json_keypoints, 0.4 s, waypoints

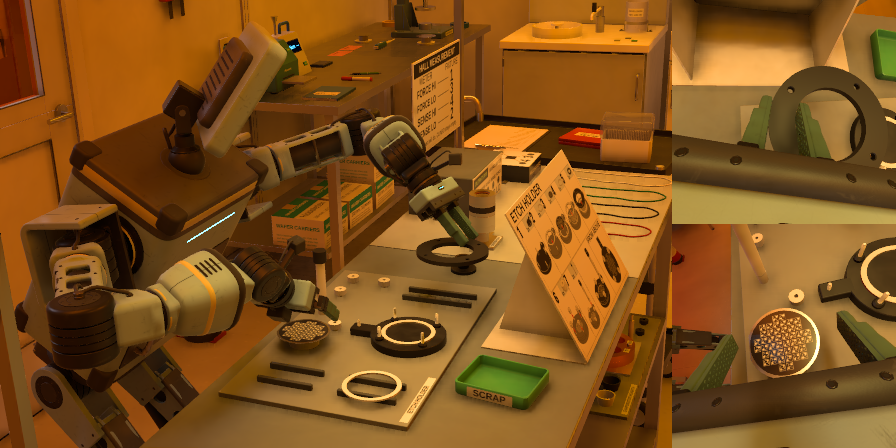R 404 -72 85, -2 76 -65, 100 3 1, 110. L 610 240 139, 69 -17 -70, -23 -97 1, 27. Base. Camera 1175 -1488 832, -42 84 -34, 90 43 -5
{"right": {"points": [406.5, -163.1, 162.8, 339.0, -74.2, 84.3, 468.9, -69.8, 85.3]}, "left": {"points": [527.5, 260.7, 223.2, 605.0, 217.3, 139.1, 615.9, 263.5, 138.7]}, "base": [0.0, 0.0, 0.000]}

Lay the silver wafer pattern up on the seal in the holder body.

{"right": {"points": [399.3, -166.7, 161.4, 330.8, -78.0, 83.5, 460.7, -72.6, 83.9]}, "left": {"points": [527.5, 260.8, 223.0, 605.7, 220.3, 138.9, 615.2, 260.7, 138.5]}, "base": [-0.2, -0.1, 0.000]}
